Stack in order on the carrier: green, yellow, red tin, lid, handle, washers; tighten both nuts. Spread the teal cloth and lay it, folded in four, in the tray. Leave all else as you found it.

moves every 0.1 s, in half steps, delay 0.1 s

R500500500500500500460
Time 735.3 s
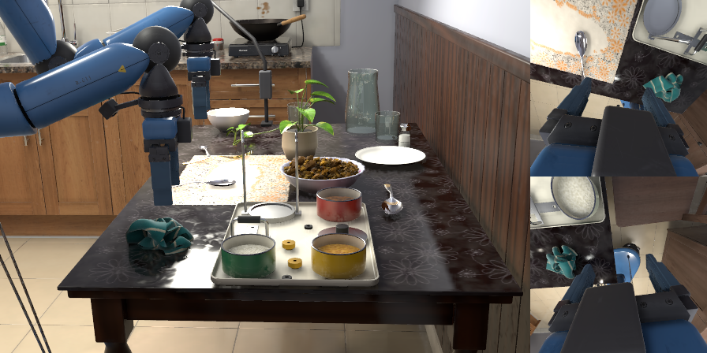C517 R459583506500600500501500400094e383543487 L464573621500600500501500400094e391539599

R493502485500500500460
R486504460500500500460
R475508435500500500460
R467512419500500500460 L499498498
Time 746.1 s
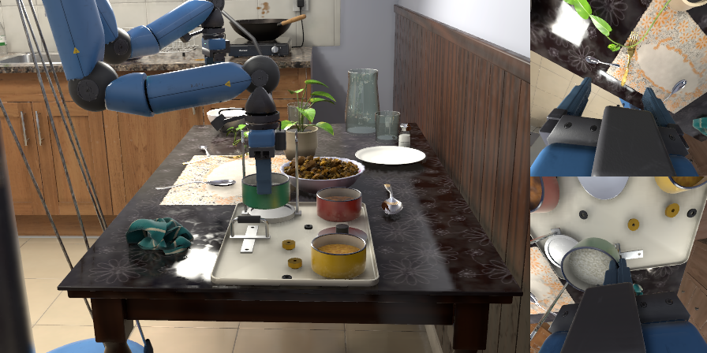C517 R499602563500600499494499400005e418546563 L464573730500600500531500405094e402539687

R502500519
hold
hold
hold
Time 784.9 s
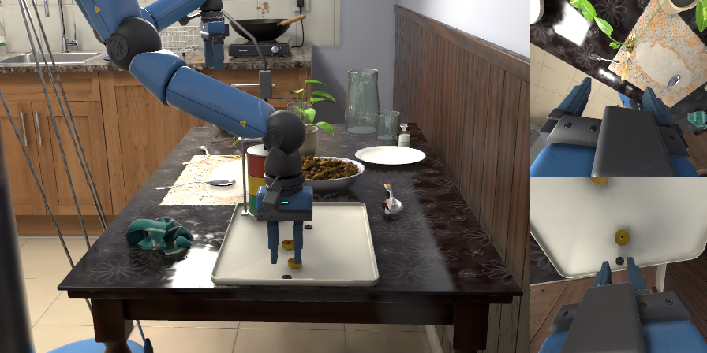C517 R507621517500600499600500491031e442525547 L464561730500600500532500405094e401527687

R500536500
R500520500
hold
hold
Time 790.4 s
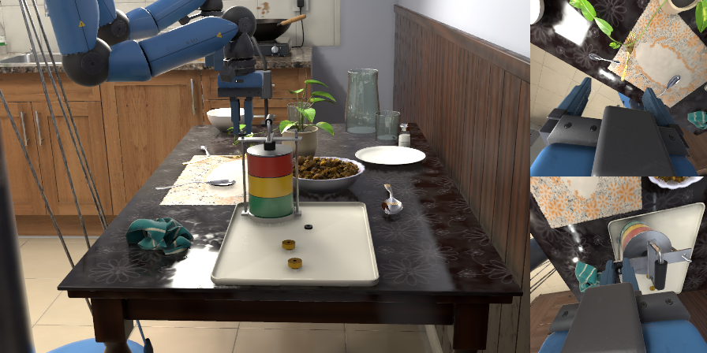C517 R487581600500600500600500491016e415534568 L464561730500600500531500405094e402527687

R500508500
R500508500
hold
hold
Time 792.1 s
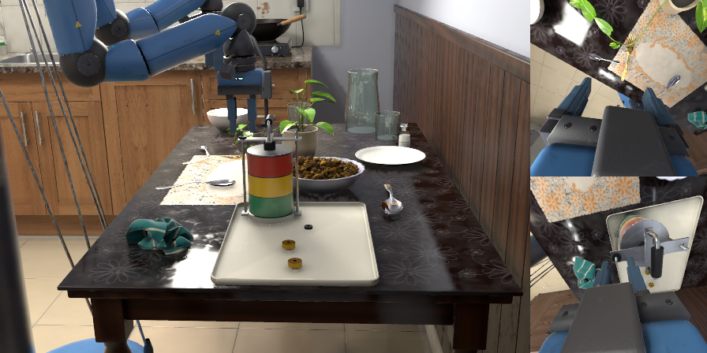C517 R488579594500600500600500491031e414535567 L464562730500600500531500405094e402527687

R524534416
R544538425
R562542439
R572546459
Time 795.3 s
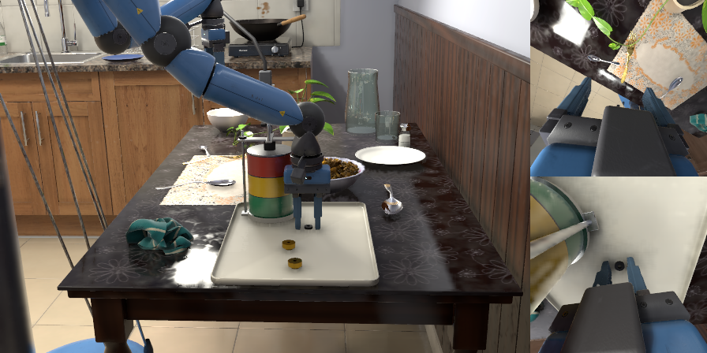C517 R521627576500600500600500492031e453526568 L464566730500600500531500405094e402532687

R500500500500500500469
hold
hold
hold
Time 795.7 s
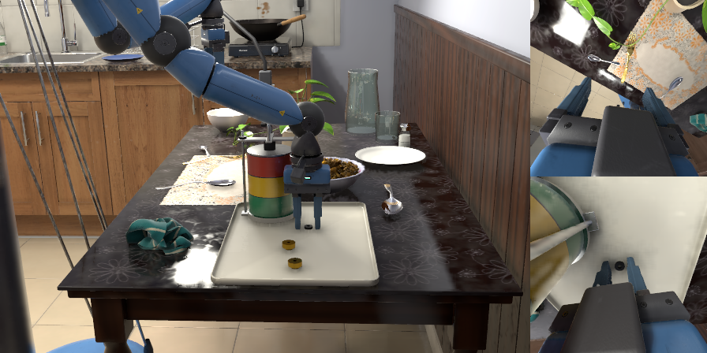C517 R521627576500600500600500492031e453526568 L464566730500600500531500405094e402532687

hold
hold
R499494498
R500472500
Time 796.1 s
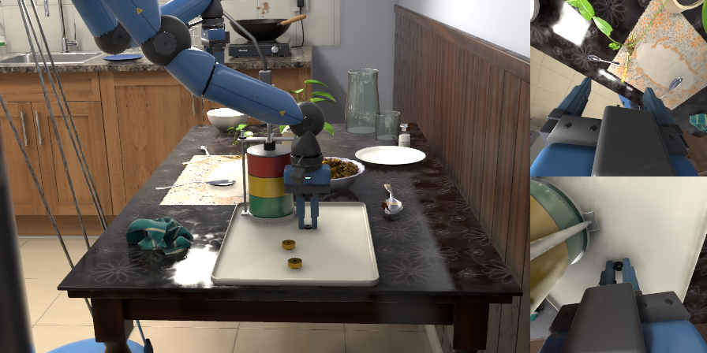C517 R521627576500600500600500492016e453526568 L464566730500600500531500405094e402532687

R502446499
R504422499
R507408499
R507402502
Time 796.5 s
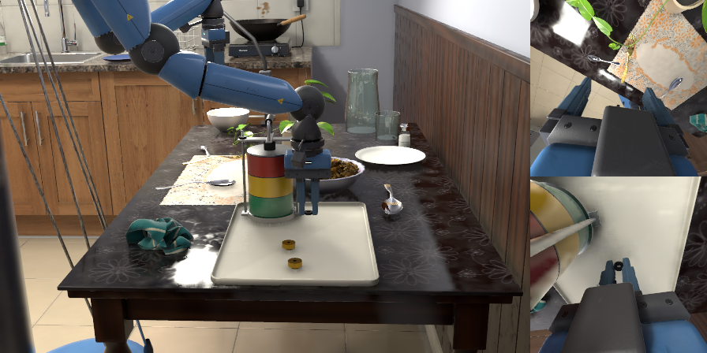C517 R522617576501600500600499492016e446530568 L464566730500600500531500405094e402532687

R504402507
R497404515
R493406523
R489408534
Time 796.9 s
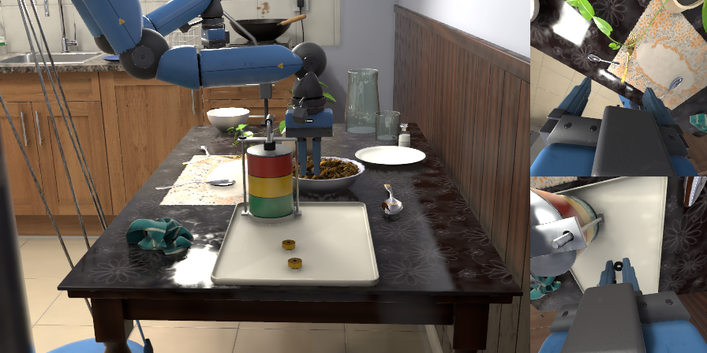C517 R522595577501600500600499492016e442532568 L464566730500600500532500405094e402532687

R483416545
R480436561
R481458572500502503500
R485480567
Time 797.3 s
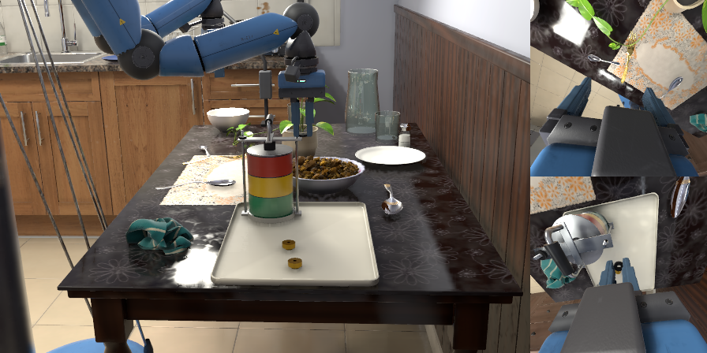C517 R519578587501600500600499492016e441532571 L464566730500600500531500405094e402532687

R489498550
R495504525
R499500508
hold
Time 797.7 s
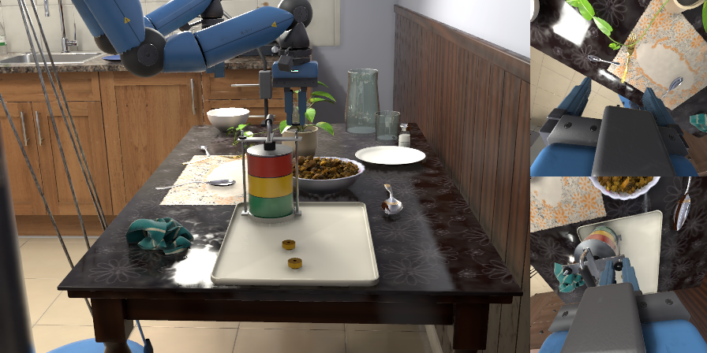C517 R517576598500600500600500491016e442532575 L464567730500600500531500405094e402532687

hold
R499500498
R499502496
R499504493
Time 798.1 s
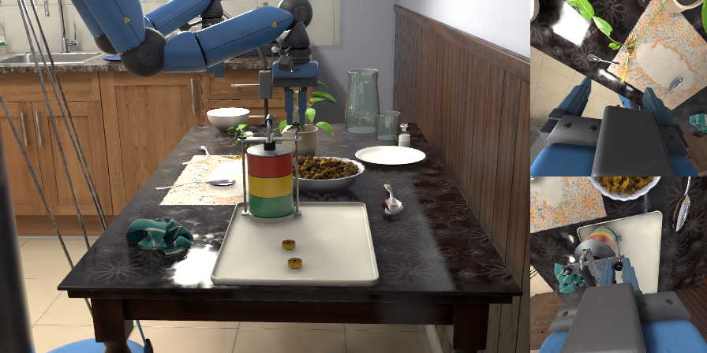C517 R517576598500600500600500491016e442532575 L464566730500600500531500405094e402532687

R500504490
R500506490
R499506493
R499508496499500498500
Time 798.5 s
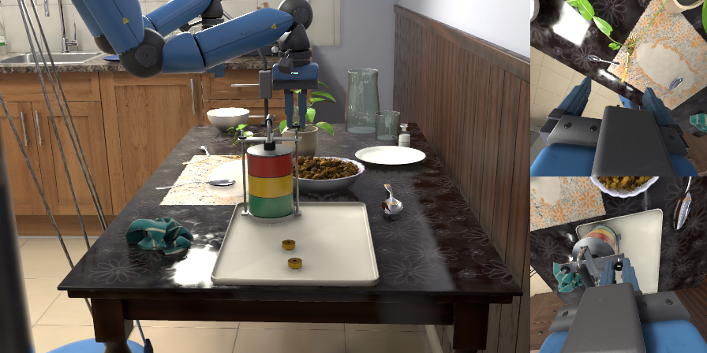C517 R517577596500600500600500491016e441532574 L464566730500600500531500405094e402532687

R500510497
R500510500
R500510500
R497510500
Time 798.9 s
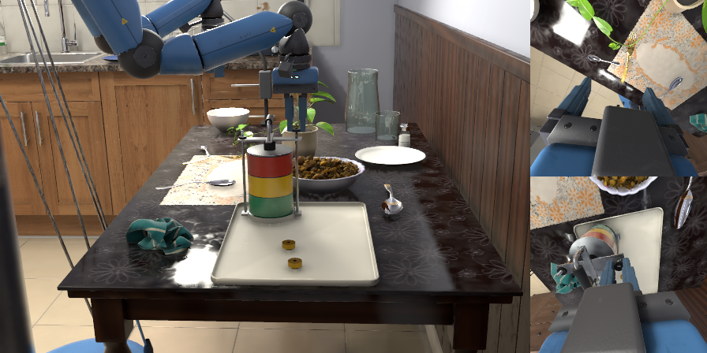C517 R517579595500600500600500491016e441532574 L464566730500600500532500405094e402532687

R499510498
R500510500
R500510500
R500510500
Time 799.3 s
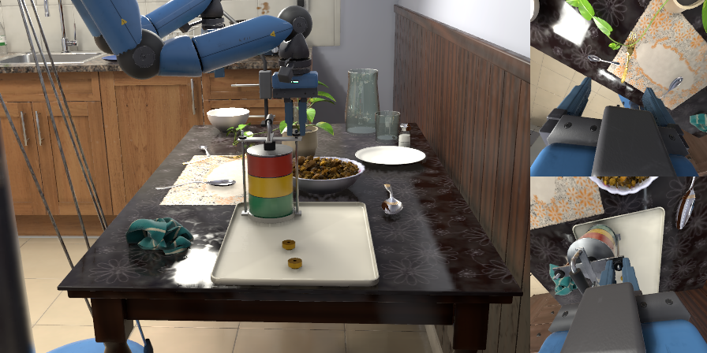C517 R517581595500600500600500491016e440533574 L464566730500600500531500405094e402532687

hold
hold
hold
R500500500500500500524
hold
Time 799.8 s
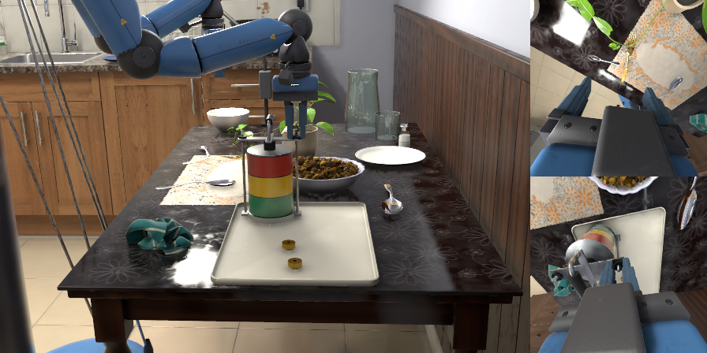C517 R517583595500600500600500491016e440533574 L464566730500600500531500405094e402532687

hold
hold
hold
hold
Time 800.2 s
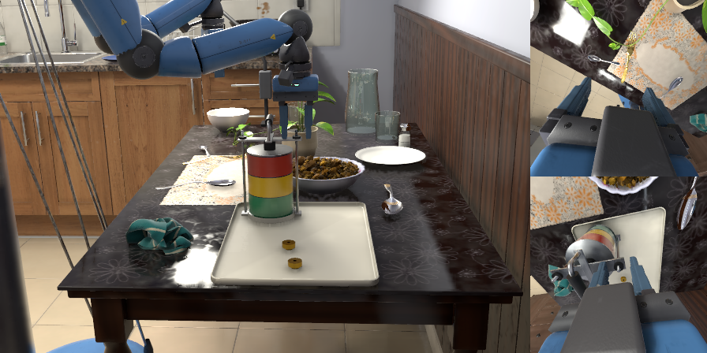C517 R517583595500600500600500491040e440533574 L464566730500600500531500405094e402532687

R498490494
R496474483
R496484460
R494520433
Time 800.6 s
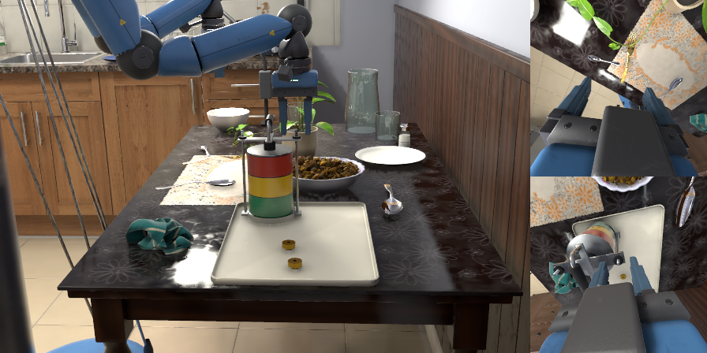C517 R516579593501600500600499491040e440533573 L464566730500600500531500405094e402532687

R493546415
R492554408
R492556405
R494556407500498500500
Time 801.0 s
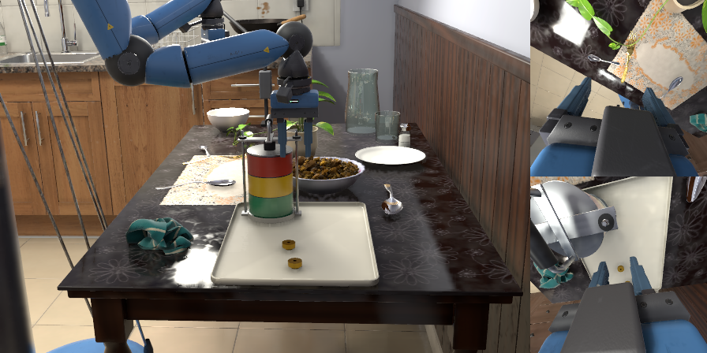C517 R515589574500600500600500491040e436535567 L464566730500600500531500405094e402532687

R492554408
R492554408
R494556407
R494554407
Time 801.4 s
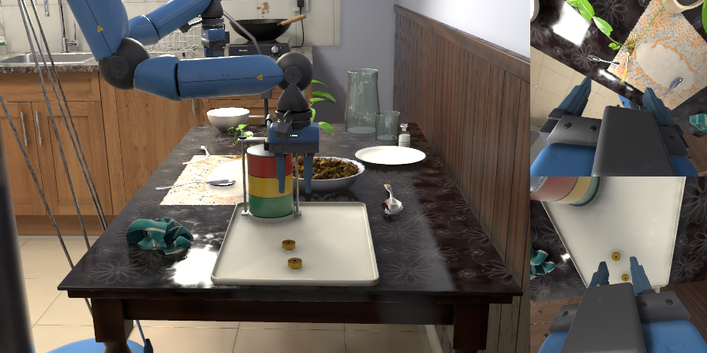C517 R513602554500600501600500492040e434535561 L464566730500600500532500405094e402532687

R492552408
R492552408
R494546420
R496534439
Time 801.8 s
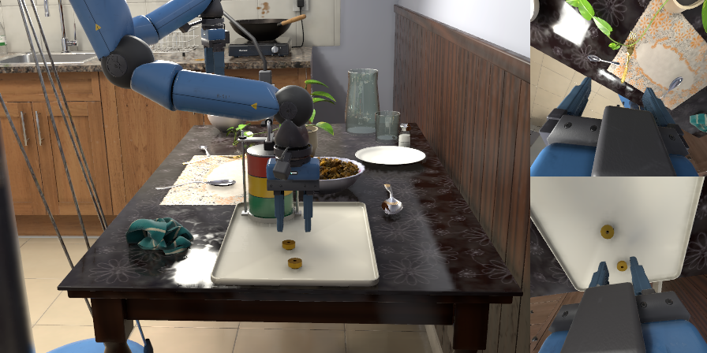C517 R512614534500600501600500492040e437534555 L464566730500600500531500405094e402532687

R498520463
R500508484
hold
hold
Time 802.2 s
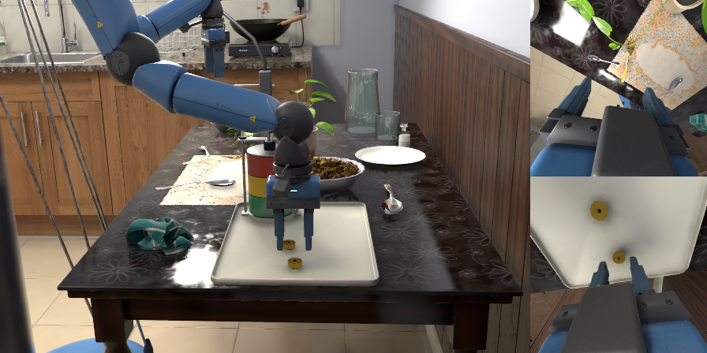C517 R511618527500600500600500492040e440532551 L464566730500600500531500405094e402532687

hold
hold
R498520501
R500538503
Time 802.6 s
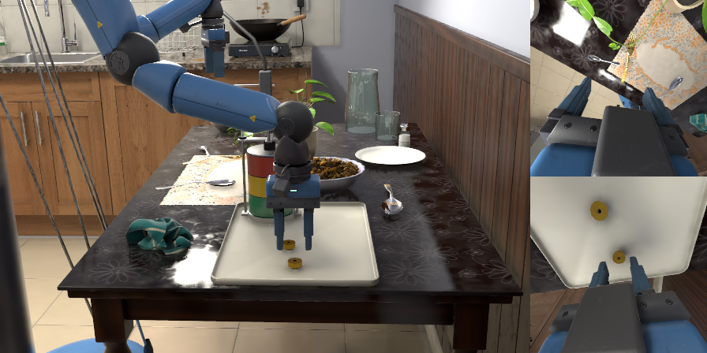C517 R511618527500600500600500492040e440532551 L464566730500600500531500405094e402532687

R501542502
R500536500
R498520501
R500504500
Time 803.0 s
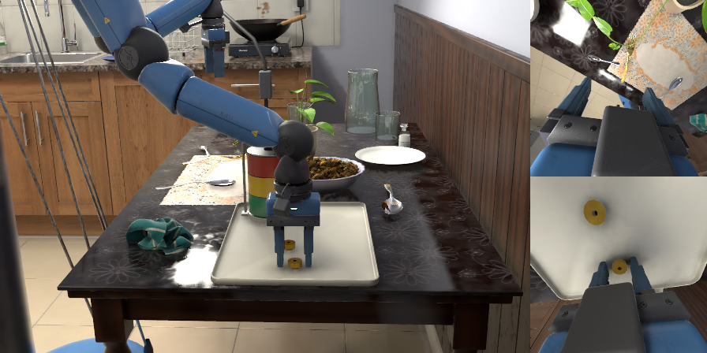C517 R511627527500600500600500492040e444530550 L464566730500600500531500405094e402532687

hold
hold
R498500501500500500460
hold
R500500500
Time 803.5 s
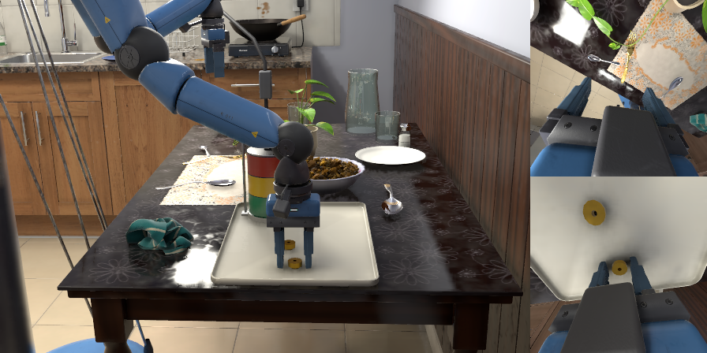C517 R511627527500600500600500492040e445530550 L464566730500600500531500405094e402532687

hold
hold
hold
R500494500
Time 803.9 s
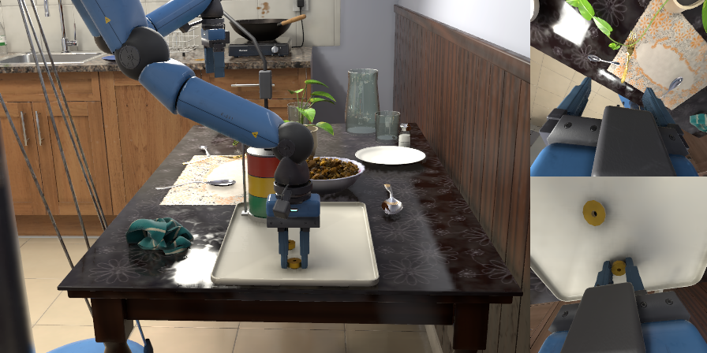C517 R511627527500600500600500492026e445530550 L464566730500600500532500405094e402532687

R498470507500498500500
R494444518500496500500
R483430542500486500500
R475428567500476500500
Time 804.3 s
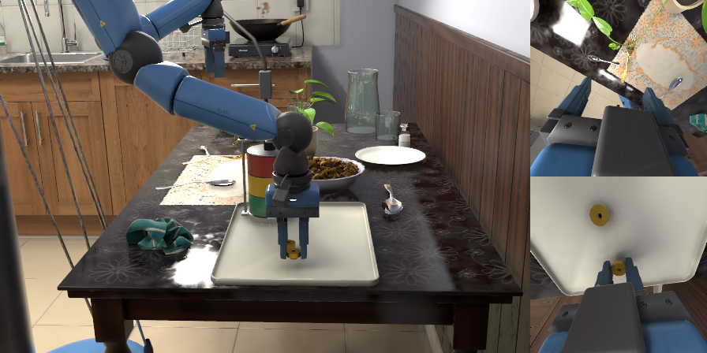C517 R511621529500600500600500493026e440532552 L464566730500600500531500405094e402532687

R471430578500472500500
R471432581501472502500
R471432581501472502500
R469432579501468502500
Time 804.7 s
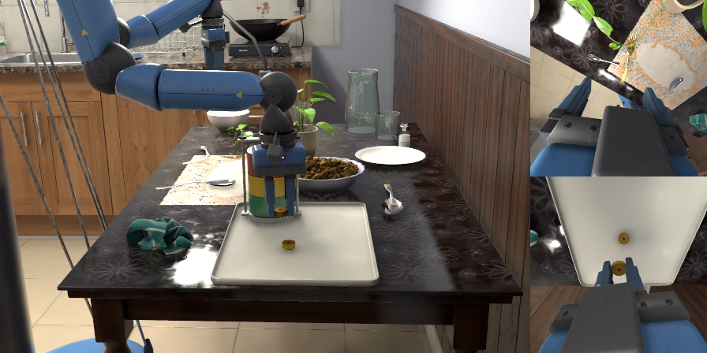C517 R505605545501600499599499512026e427538559 L464566730500600500532500405094e402532687

R469434579502452499500
R468434581499436496500
R465434580499424493500
R465434580499418493500
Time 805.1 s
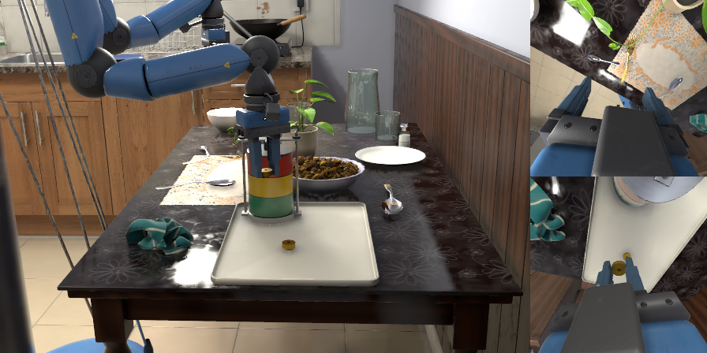C517 R498591562503600499589498546026e417539563 L464566730500600500531500405094e402532687

R466442585498416491500
R465452590498412494500
R462466593497416503500
R462478593496422511500
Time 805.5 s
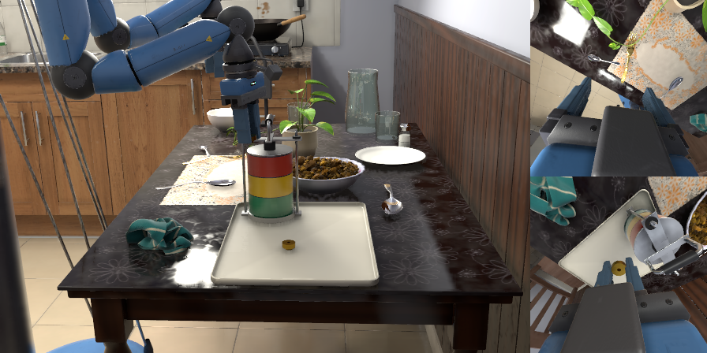C517 R490578580508600501544496590026e410540564 L464566730500600500532500405094e402532687

R471490578497438513500
R480498558498456510500
R490500532499476506500
R495500509500492503500
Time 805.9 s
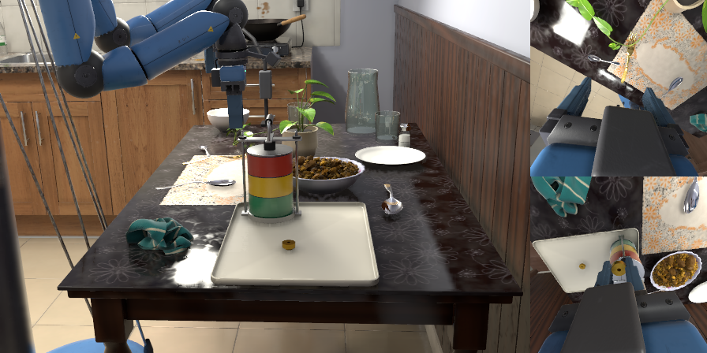C517 R484575597501600500499500600026e413540567 L464566730500600500531500405094e402532687

hold
hold
hold
R506500501
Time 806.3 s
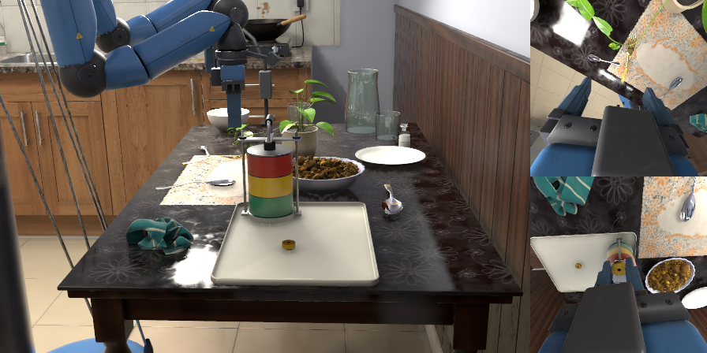C517 R483575598500600500495500600026e413540567 L464566730500600500531500405094e402532687

R510502502
R511504501
R510504500
R510504500502500499500
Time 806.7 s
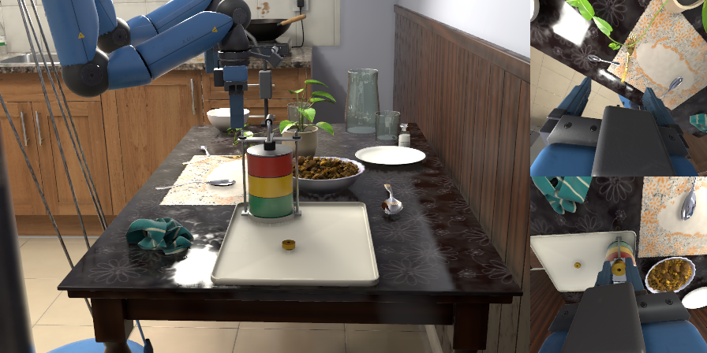C517 R485576598500600500495500600026e415540568 L464566730500600500532500405094e402532687

R508504501
R504506499
R502508499
R500510500
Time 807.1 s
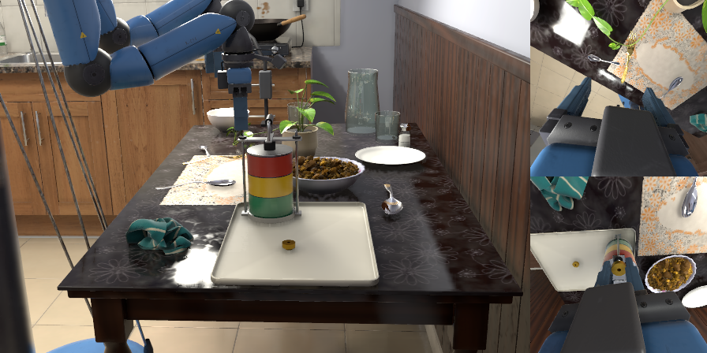C517 R487577598500600500495500600026e416540568 L464566730500600500531500405094e402532687

R500510500
R500510500
R500510500
R500506500
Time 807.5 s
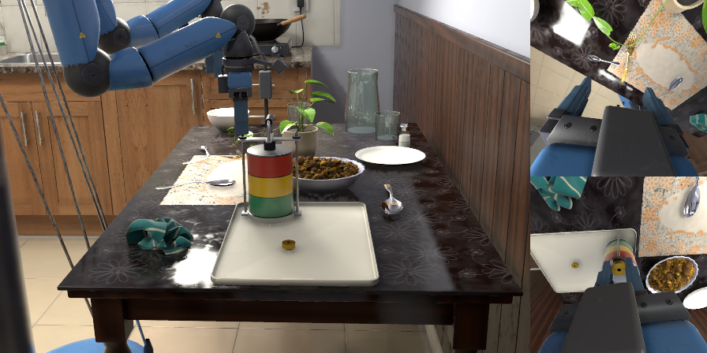C517 R487580598500600500495500600026e415540568 L464566730500600500531500405094e402532687

R500500500
hold
hold
hold
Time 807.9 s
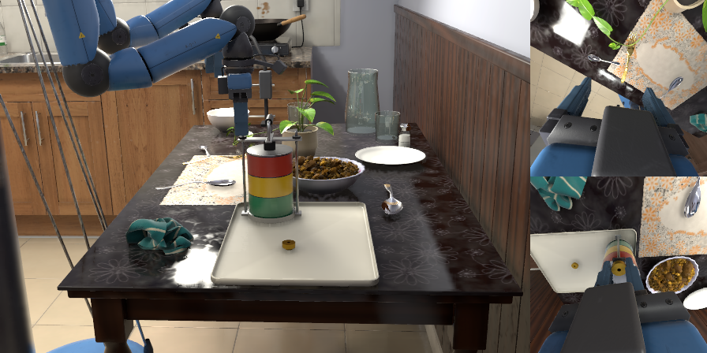C517 R487580598500600500495500600026e415540568 L464566730500600500531500405094e402532687

hold
hold
R500500500500548500500
R500500500500596500500
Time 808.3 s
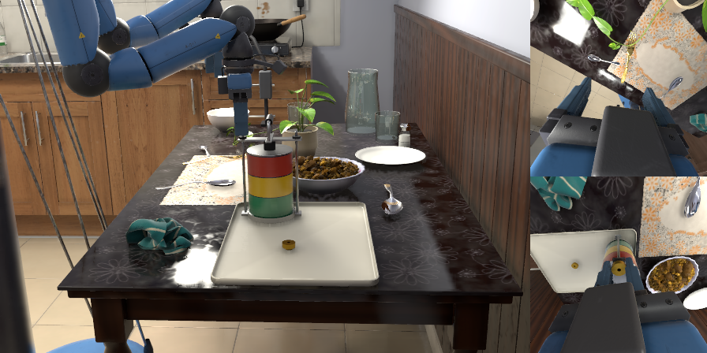C517 R487580598500600500495500600026e415540568 L464566730500600500531500405094e402532687

R500500500500614500500
R500500497500616500500
R500500497500616500500
R499500498500616500500
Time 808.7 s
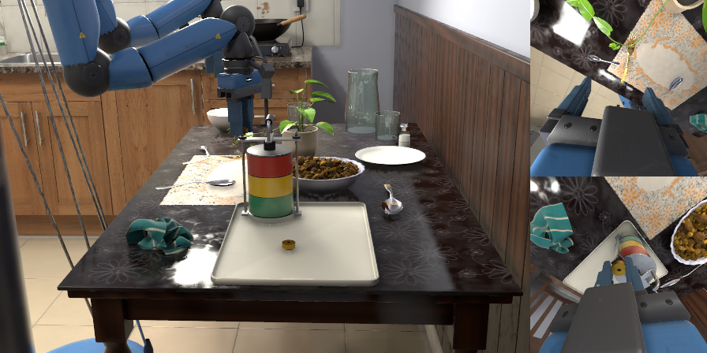C517 R487580598500600500568500573026e415540568 L464566730500600500532500405094e402532687

R499500498500616500500
R499500498500614500500
R499500498500616500500
R497500497500616500500
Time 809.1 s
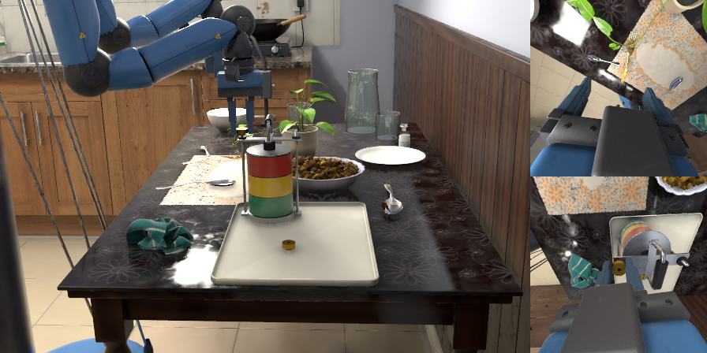C517 R487580598500600500600500495026e415540568 L464566730500600500532500405094e402532687

R497500497500616500500
R497500497500616500500
R499500498500616500500
R497500500500616500500
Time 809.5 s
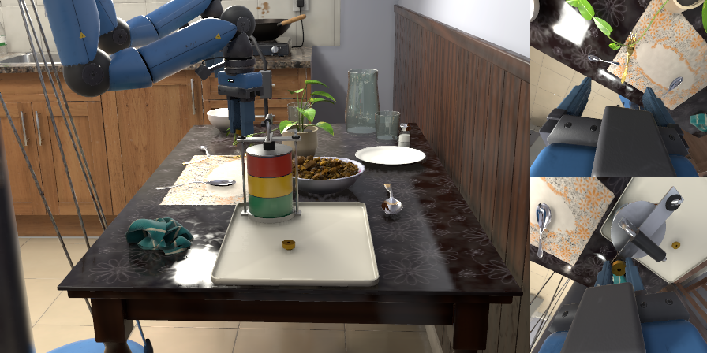C517 R487580598500600500559500420026e415540568 L464567730500600500531500405094e402532687

R496500498501616502500
R496500498501616502500
R497500500501616502500
R496500501501614502500
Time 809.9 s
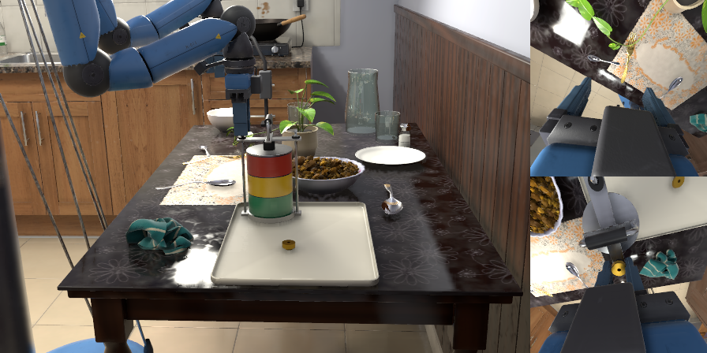C517 R487580598500600500476500403026e415540568 L464566730500600500531500405094e402532687

R496500501501616502500
R496500501501616502500
R498500501500616500500
R498500501500616500500
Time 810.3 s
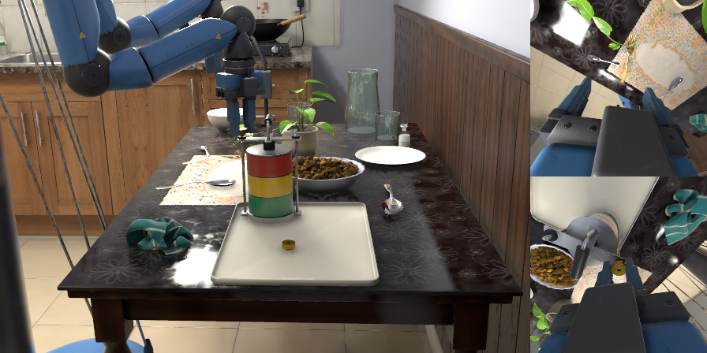C517 R487580598500600500410500457026e415540568 L464566730500600500531500405094e402532687

R497500503500616500500
R498500501500616500500
R498500501502616499500
R500500503502606499500
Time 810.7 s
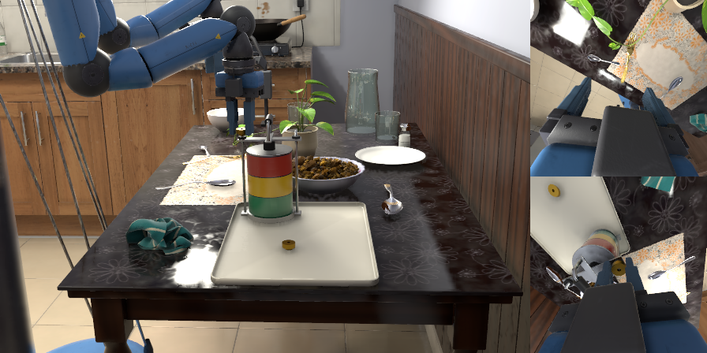C517 R487580598500600500409500542026e415540568 L464566730500600500531500405094e402532687

R500500503500566500500
R501500502500524500500
hold
hold
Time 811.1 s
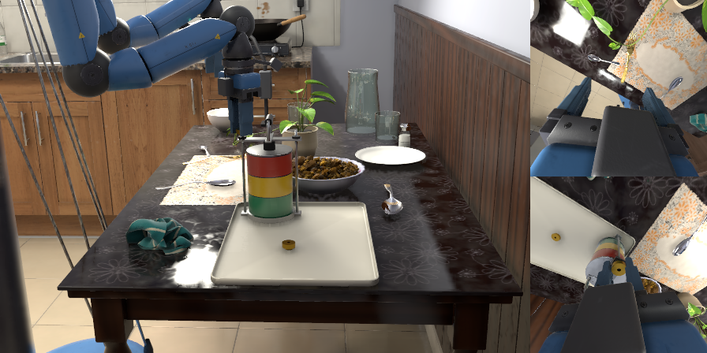C517 R487580598500600500442500581026e415540568 L464566730500600500531500405094e402532687

R501500502500500500512
hold
hold
hold
R500500500
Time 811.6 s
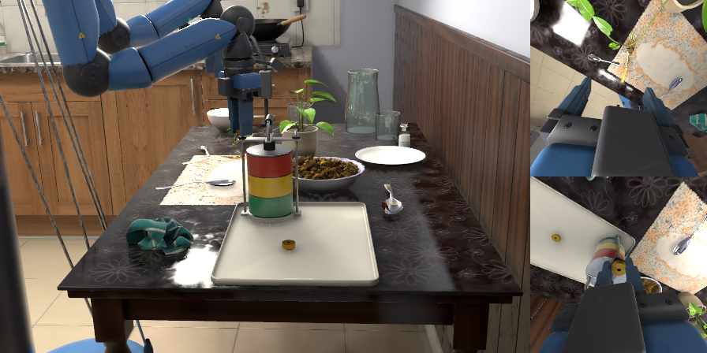C517 R487580598500600500442500582032e415540568 L464566730500600500532500405094e402532687

hold
R499500498500490500500
R499500498500450500500
R500500500500406500500
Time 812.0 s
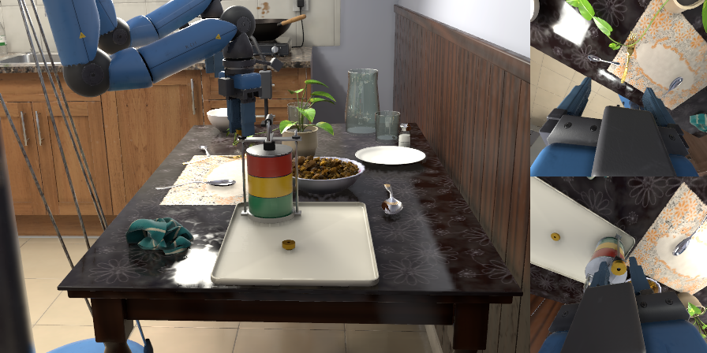C517 R487580598500600500440500580038e415540568 L464566730500600500532500405094e402532687

R500498500500386500500
R500498500500382500500
R500500500500382500500
R500500500500382500500
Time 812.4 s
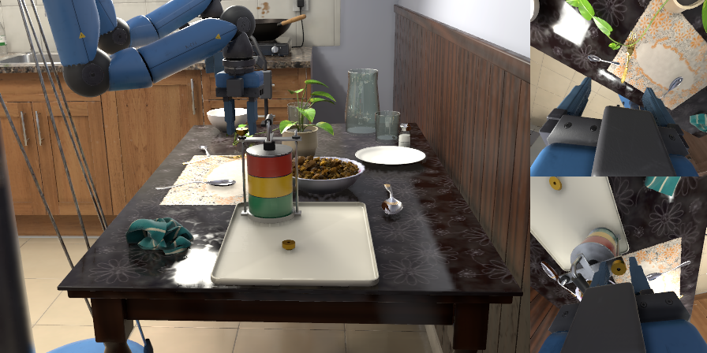C517 R487580598500600500401500513038e415540568 L464566730500600500531500405094e402532687

R500500500500382500500
R499500498500382500500
R499500498500380500500
R500498500500382500500
